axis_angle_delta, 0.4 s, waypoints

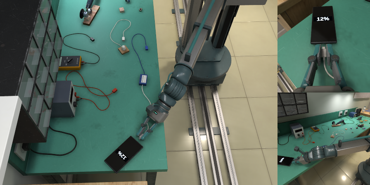R 950 -506 25, 58 -58 -58, -71 -70 -1, 12. Base. Camera 1440 -525 1074, -55 1 -83, 1 100 0

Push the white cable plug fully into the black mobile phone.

position: 0.9 -0.9 -0.6; rotation: 0.51 -0.86 0.05 0.1; gripper: 0.0
base: 0.0 0.0 0.0
